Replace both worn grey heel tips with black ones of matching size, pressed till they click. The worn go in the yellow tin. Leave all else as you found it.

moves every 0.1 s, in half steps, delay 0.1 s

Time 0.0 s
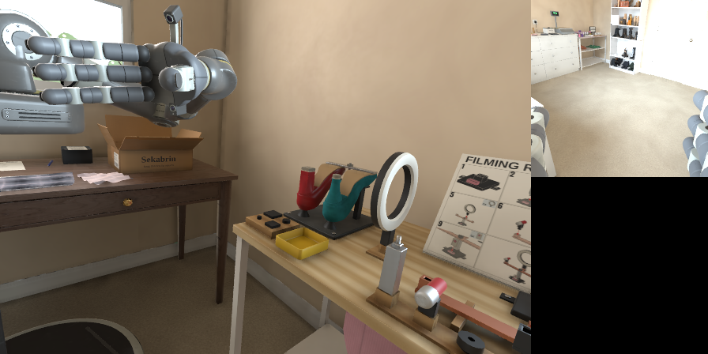C513 R450488335473517405404499527152t500408676i530590678m500590678r470590678e412497480

hold
B504500494
B513500480
B525499463
R502500501 B534498449
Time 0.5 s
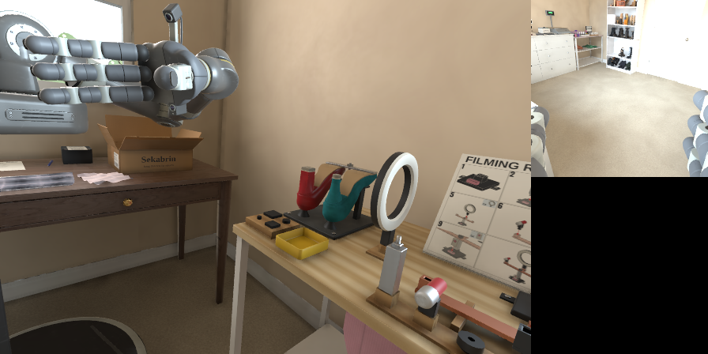C513 R449488334470517406405499531152t500408676i530590678m500590678r470590678e416497480

B539498443
B538498444
B533498451
B524499464
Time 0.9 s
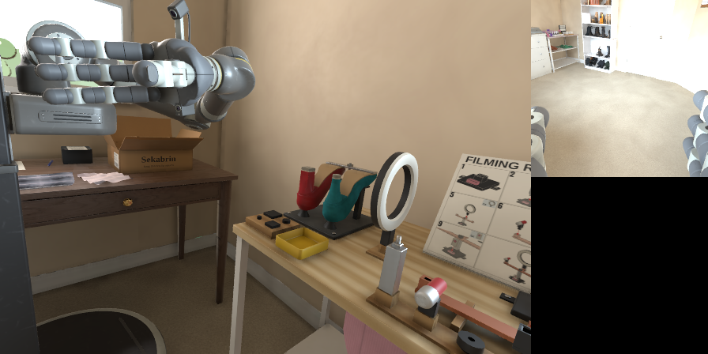C513 R448488332454517413412499547152t500408676i530590678m500590678r470590678e439497481

B512500483
R499500502
hold
R500500500
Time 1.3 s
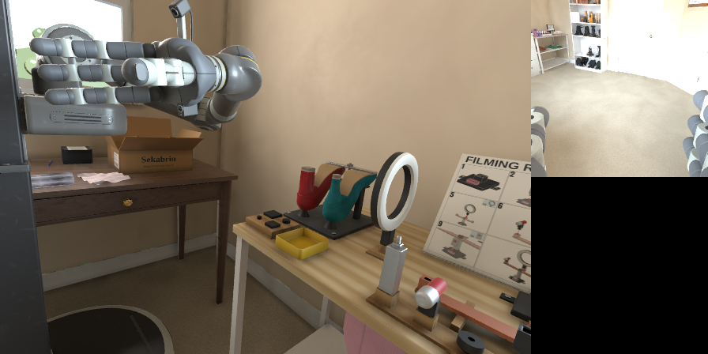C513 R448488331450517415414499551152t500408676i530590678m500590678r470590678e449497480

hold
hold
hold
Ri500504499r500504499
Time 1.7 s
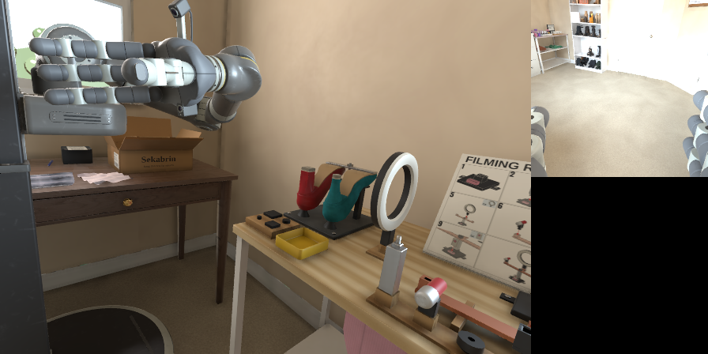C513 R448488331450517415414499551152t500408676i530590678m500590678r470590678e448497480

Ri500514494r500514494
Ri500522488r500522488
Ri500521488r500521488
Ri500516489r500516489
Ri500514489r500514489
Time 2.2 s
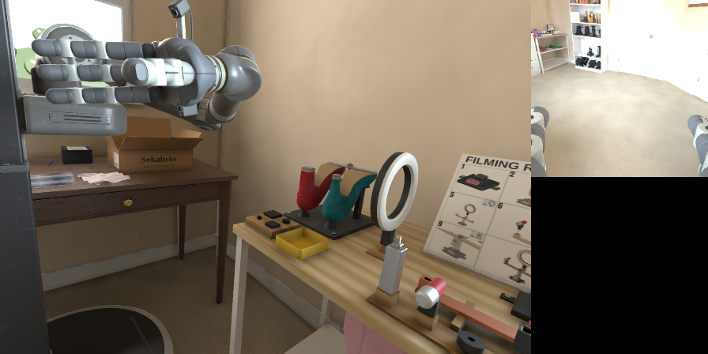C513 R448488331450517415414499551152t500407676i530609669m500590678r470609669e449497480

Ri500506495r500506495
hold
Rt500502500i500508493m500499500r500508493
R508500513503492503500t500510500m500490500
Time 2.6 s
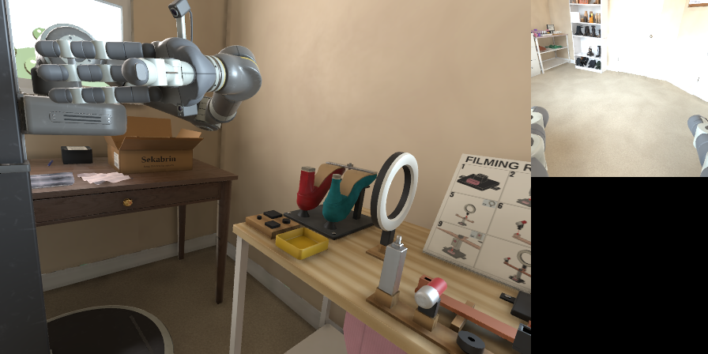C513 R448488331450517415414499551152t500407676i530618663m500590678r470618663e449497480

R517500533506484508500t500512500m500488500
R524498550507476511500t500511499i500503497m500489499r500503497
R530498558511470512500t500509499m500490499
R533500561512468514500t500508500m500489500
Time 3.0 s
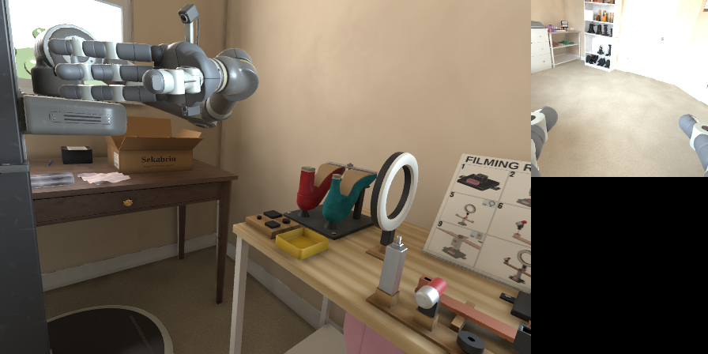C513 R452488337459518411409493540137t500419676i530623659m500578678r470623659e442495488

R533500561512468514500t500507500m500488500
R534498559512470514500t500507500m500488500
R534498559512470514500t500507500m500488500
R534500559510468514500t500507500m500488500
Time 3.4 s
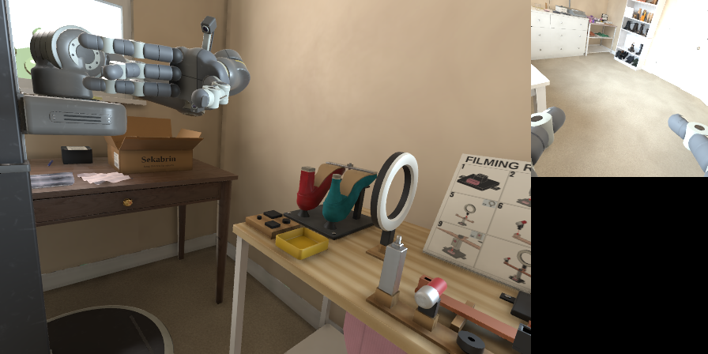C513 R460488351480523405403479516115t500427676i530621660m500565678r470621660e427485503

R534498559510468514500t500508500m500488500
R534498559512468514500t500509500m500488500e435424532
R534498559512468514500t500509500m500488500e435420526
R534498559512468514500t500509500m500488500e438422518
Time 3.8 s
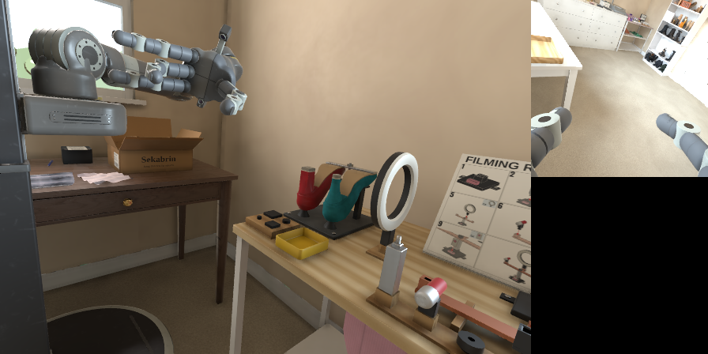C513 R468488364501531405406468489093t500435676i530621660m500551678r470621660e412471511

R534498559512468514500t500509500m500488500e440416511
R535500557512468514500t500510500m500488500e444416504
R535498557512470514500t500510500m500490500e449414497
R535498557510470514500t500511500m500495500e451410489
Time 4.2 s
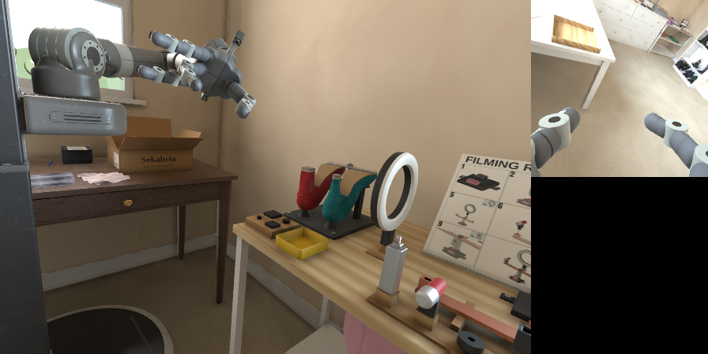C513 R476488378520540411416460463070t500444676i530621660m500537678r470621660e398453514

R535498557510468514500t500511500m500496500e453406481
R535498557512468514500t500512499m500498500e460406473
R535498555512468514500t500512499e465406466
R537498556513468512500t500502499m500498499e469406457
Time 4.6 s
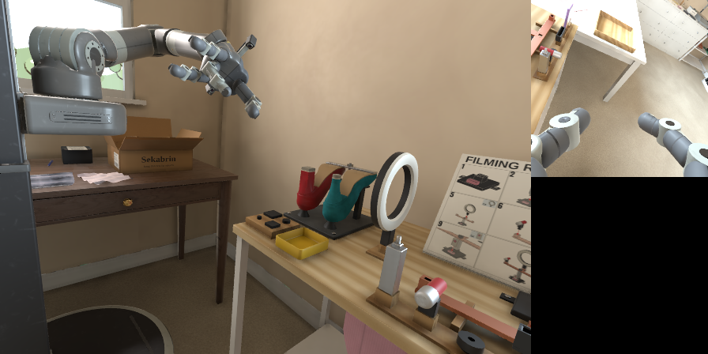C513 R484488391535551421432455441052t500456676i530621660m500531678r470621660e388433510

R536498558513468512500t500510498i500502498m500482495r500502498e476406450
R535498557512468514500t500504500i500504496m500501500r500504496e480408443
R535498555512468514500i500504496m500503501r500504496e489412436
R537498556512468514500t500502501e494416431
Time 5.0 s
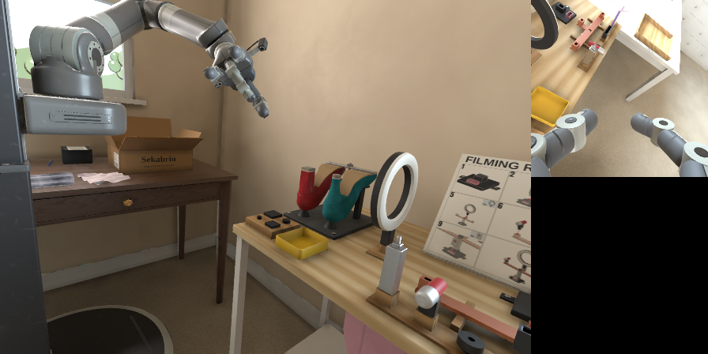C513 R493488406547563439457456421035t500465675i530620661m500523676r470620661e382408496

R537500556512468514500i500503497r500503497e502420425
R537502556512466514500e508424421
R537504556514468515500t500501500i500503497r500503497
R538506554514468515500i500503497r500503497
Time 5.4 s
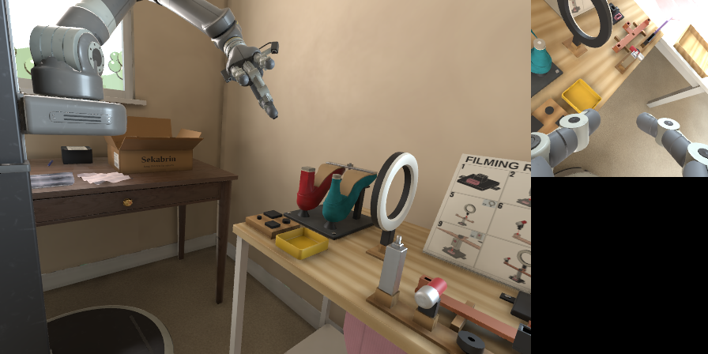C513 R501488417552572455480459411040t500466676i530619662m500530678r470619662e383396484

R538510554512468514500i500503497r500503497
R538512552512468514500i500506494r500506494
R540514552514468515500
R539518548514468515500e553478433
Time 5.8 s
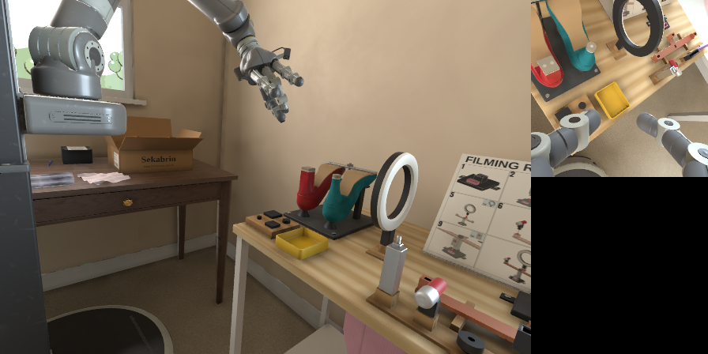C513 R511491431551583477510468406040t500467676i530618663m500530678r470618663e393382462

R537522543513470512500e554494456
R536526545513470512500e558502470
R537532541512470514500e564512482
R537540537512468514500e569522492
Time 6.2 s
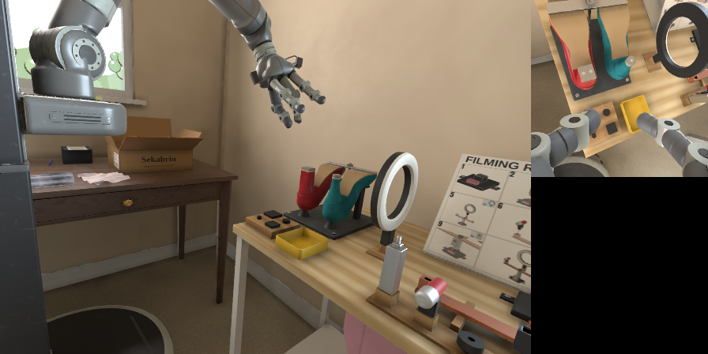C513 R518495441546588494532477408040t500467676i530619662m500530678r470619662e403382456

R535546534514468515500e576526492
R533548529513470512500e575526482
R528544519512476510500e567524475
R517532512508484507500e548518480
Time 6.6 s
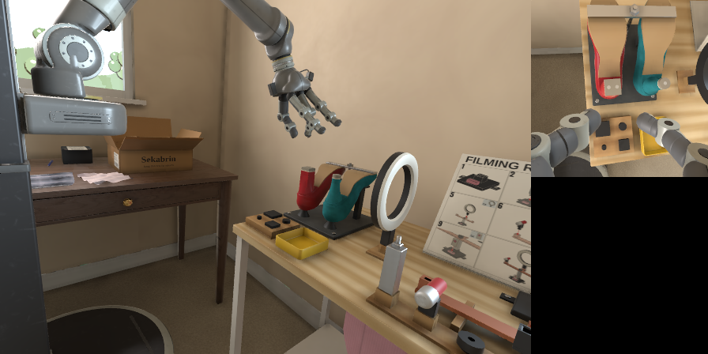C513 R527505449535593513557490419040t500467676i530619662m500530678r470619662e422389453

R505518506505492504500
hold
R498502499
hold
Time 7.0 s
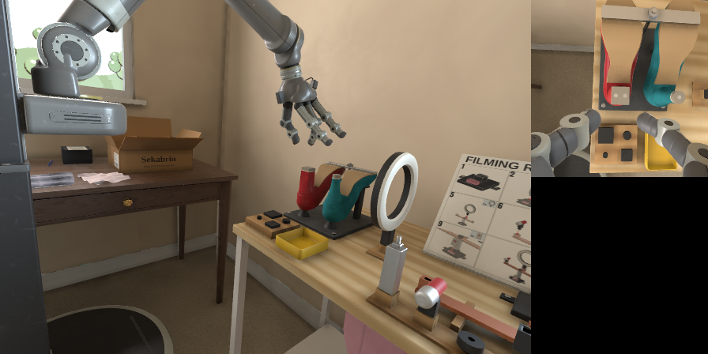C513 R528508451532593518562494422040t500467676i530619662m500530678r470619662e425390452

R503508499
R506522500
R513540504
R518558508
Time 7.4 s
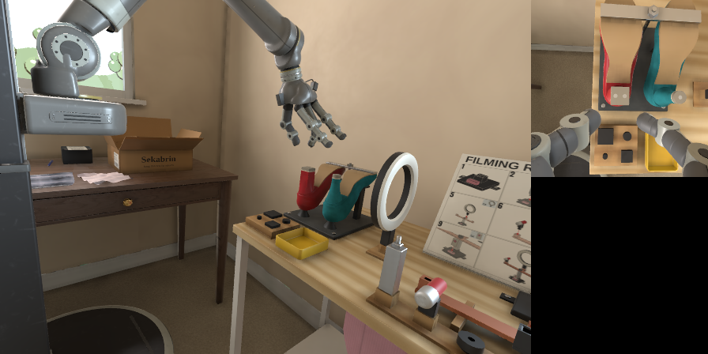C513 R529510451532593518562495421040t500467676i530619662m500530678r470619662e426391452

R518562510
R517554507
R513540504
R509530505
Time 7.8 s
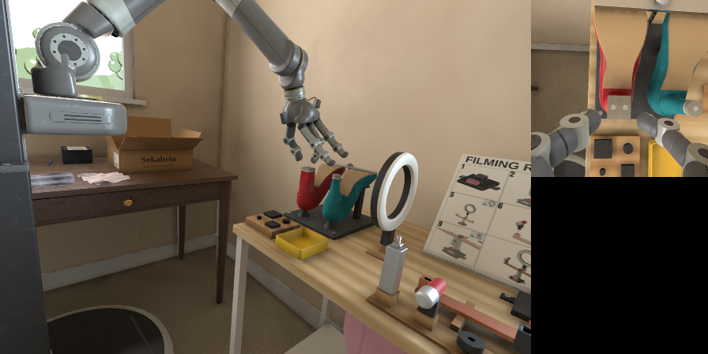C513 R533523452531593518562495422040t500467676i530619662m500530678r470619662e434398454

R507526504
R507522504
R506518502t500505500m500495500
R504510501
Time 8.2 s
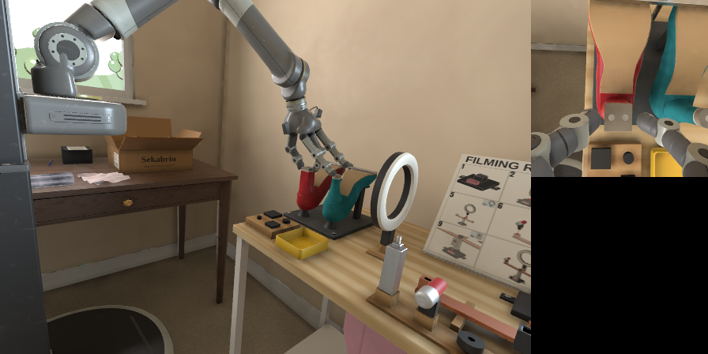C513 R535530453531593518562495421040t500467676i530619662m500530678r470619662e439402455

R501502503
Rt500499500m500495500
Rt500499500m500496500
Rm500496500
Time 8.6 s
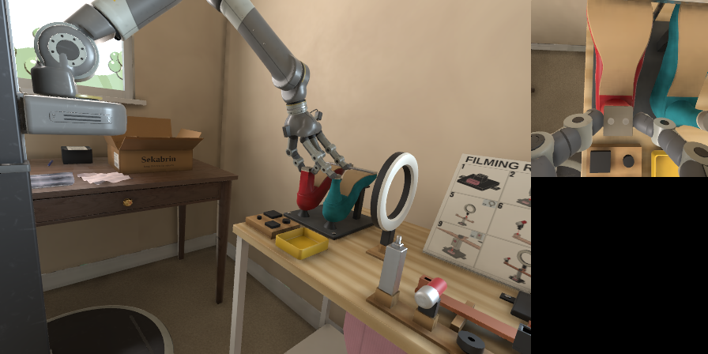C513 R535531454532593518562495421031t500470676i530619662m500525678r470619662e439402455

R500500500t500505499m500493498
Rt500520493i500503498m500472488r500503498
Rt500533486i500499501m500455474r500499501
Rt500537482i500495504m500449467r500495504
Ri500492506m500449467r500492506
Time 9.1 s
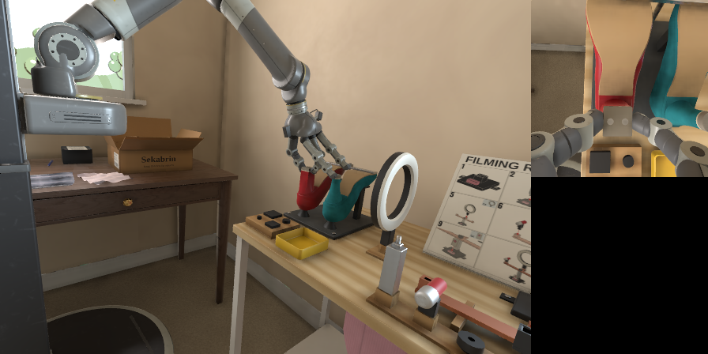C513 R535531454532593518562495421025t500472675i530620661m500521677r470620661e439402455

R500496500i500492506r500492506
R500488500i500494505r500494505
R500480500i500493504r500493504
R500472500
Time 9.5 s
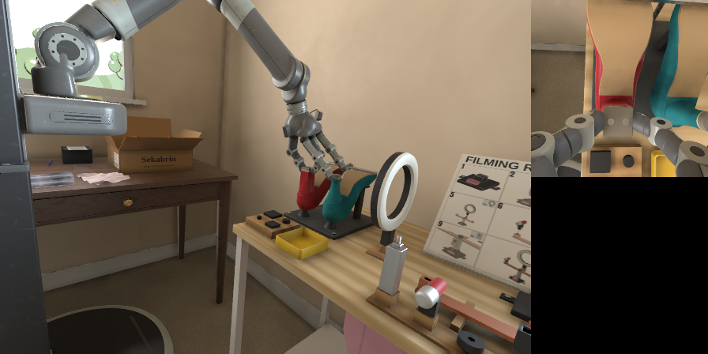C513 R535531454531593518562495421025t500473675i530612668m500521677r470612668e439402455

R501464498i500498501r500498501
R499460497
R492466491
R484468476
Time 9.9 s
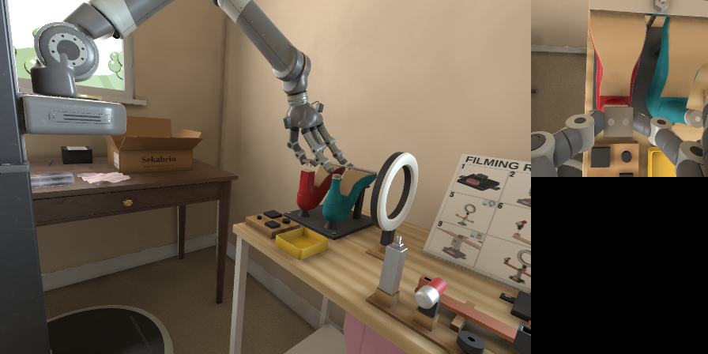C513 R535523453532593518562494421025t500473674i530602674m500521677r470602674e435398454

R471474453499498502500
R456484432
R450496417501500503500
R453506410
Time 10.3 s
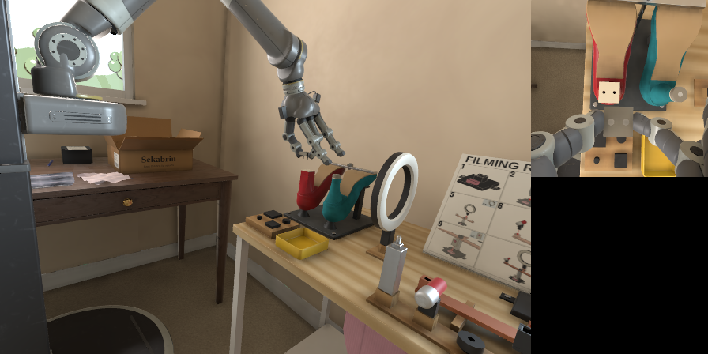C513 R529518444531593518562494422025t500473674i530603674m500521677r470603674e431393449

R462516406501498503500
R471528405501498504500e521506460
R479536405
R487542408501500504500
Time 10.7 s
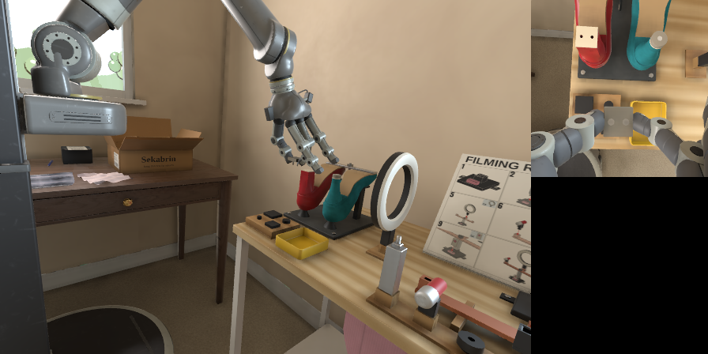C513 R520522421529594520563497422025t500473674i530603674m500521677r470603674e434392436

R490550411
R495560417501498503500
R499568430
R504578453502500501500
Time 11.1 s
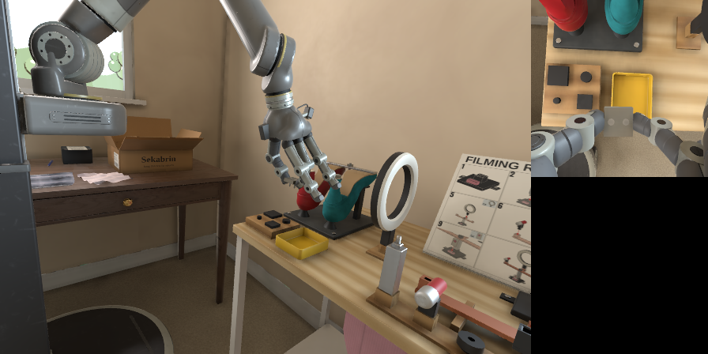C513 R518535402527594521564499423025t500474674i530603674m500521677r470603674e445400425

R507576477
R506560494500500500500
R504534501
R501514503
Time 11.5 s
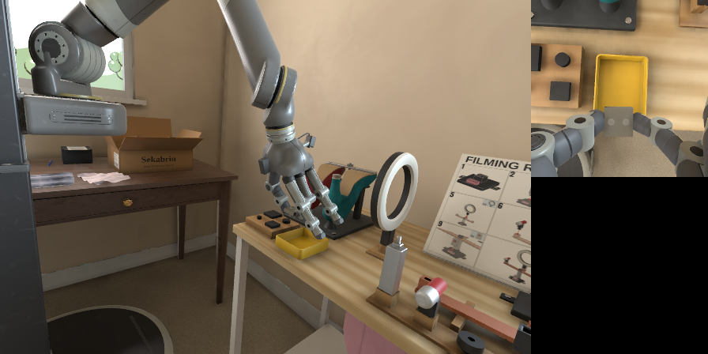C513 R519550397526594522564500423025t500473674i530603674m500521677r470603674e453408421

hold
hold
R507518504
R514540509
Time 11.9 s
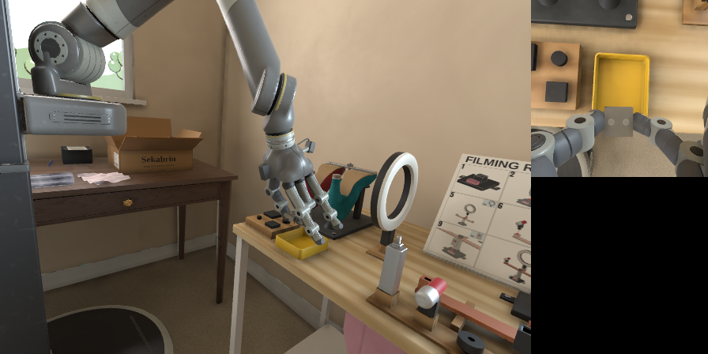C513 R520551397526594522564500423025t500474674i530603674m500521677r470603674e454410421

R518548510
R516546509
R512538508500502500500
R508532507t500527489i500504497m500458478r500504497
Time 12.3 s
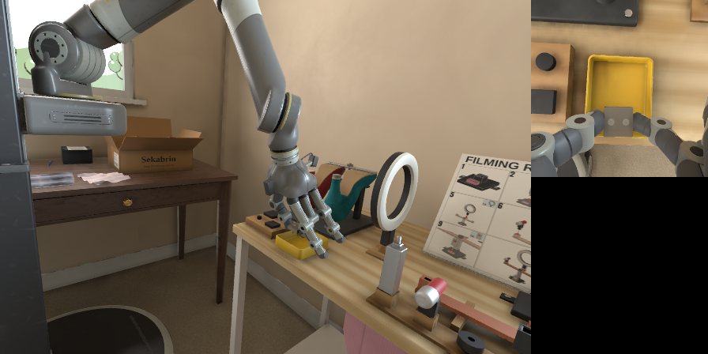C513 R523560399526594522564500423025t500474674i530603674m500521677r470603674e458416420

R507518504t500509497i500502499m500484495r500502499
Rt500499500i500501500m500501500r500501500
R500500500t500498500m500502500
Rt500497500m500502500
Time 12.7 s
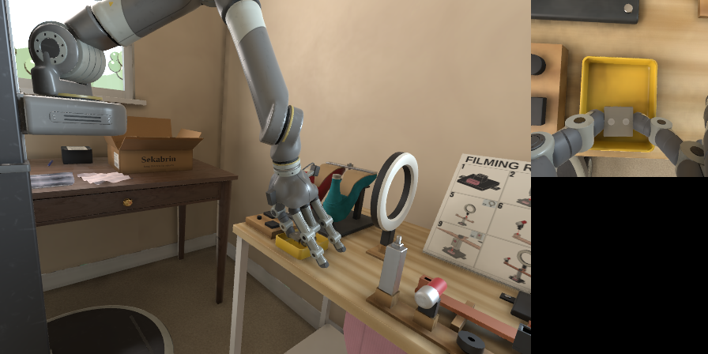C513 R524565400526594522563500423027t500472675i530603674m500522678r470603674e461419420

Ri500499500r500499500
Rt500498500i500504498m500503499r500504498
Ri500503498r500503498
Ri500508495m500503500r500508495
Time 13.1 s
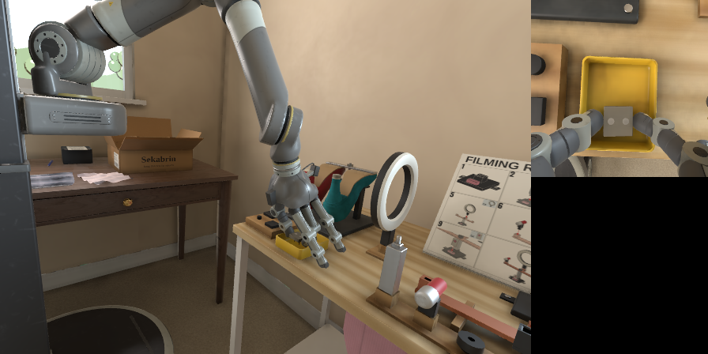C513 R524565400526594522563500423032t500470675i530603673m500525678r470603673e461419420

Rt500501501i500512492r500512492
Rt500500501i500513491m500502501r500513491
Ri500511492r500511492
R498494499i500508493r500508493
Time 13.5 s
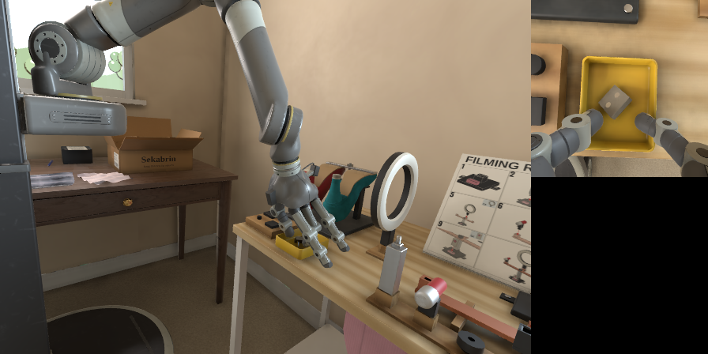C513 R524565400526594522563500423035t500469675i530614666m500528678r470614666e460419420

R493478496
R488456492i500505495r500505495
R486430491499500497500
R490412497t500501500m500498500
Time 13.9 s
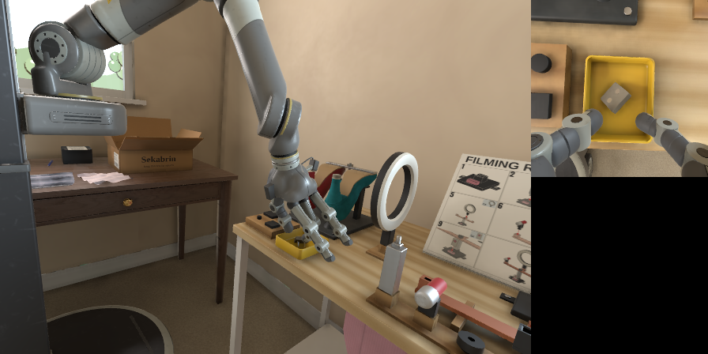C513 R523558399527594521563500423036t500469676i530622659m500529678r470622659e456412421

R501406511499500497500t500506499i500499501m500491498r500499501
R513406525t500501500i500501500m500498500r500501500
R524410537501500498500t500508498i500497503m500489497r500497503e461460544
R532414546t500499501i500501499m500503501r500501499e465470546
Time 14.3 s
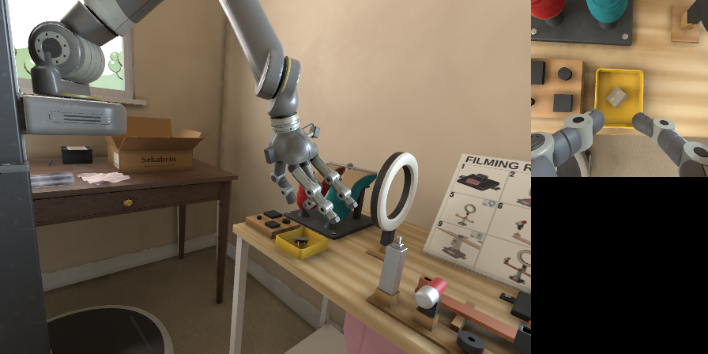C513 R523539401529593521563497422029t500472675i530624658m500523677r470624658e448402425

R538420552498500499500e468476540
R544430554499502497500t500497501e476484536
R554444561
R561464567501500498500
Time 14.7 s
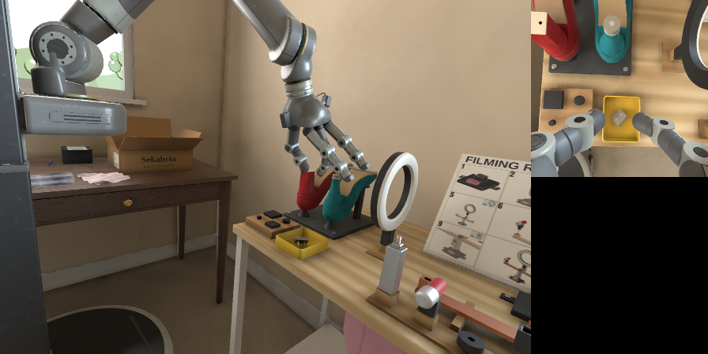C513 R531521412531593520562496422030t500472676i530624657m500525678r470624657e440397434

R565484566499500497500
R561496561
R546502548
R528502530501500496500
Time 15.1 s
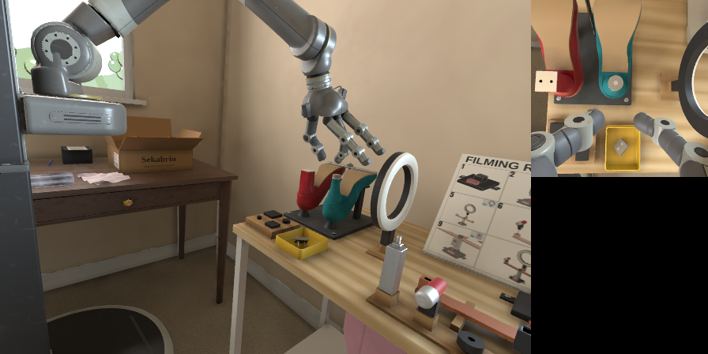C513 R545516426532593519562495422032t500471676i530624657m500526678r470624657e443401442

R513500512
hold
hold
R502514501
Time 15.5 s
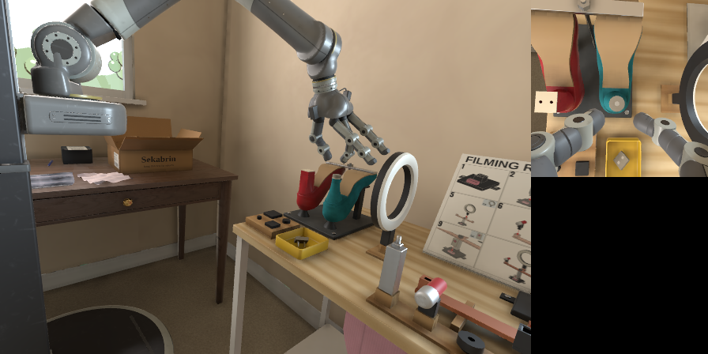C513 R549517430533592520562495422032t500471676i530624657m500526678r470624657e445403444

R505530504
R508538507
R510538509498500499500
R508534509
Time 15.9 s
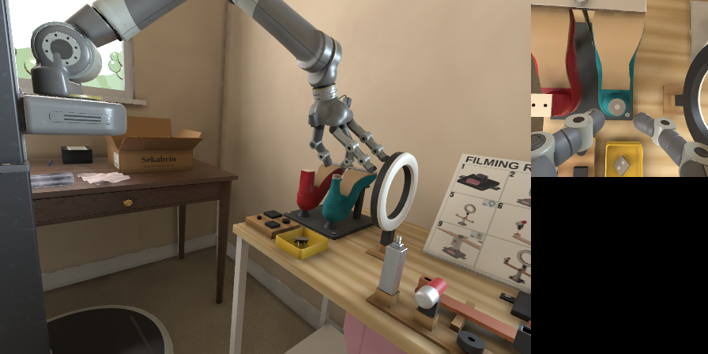C513 R550523431533592520562495422032t500471676i530624657m500526678r470624657e448407444

R506528506
R507522504
R507518504t500505500m500496500
R503514503m500495500
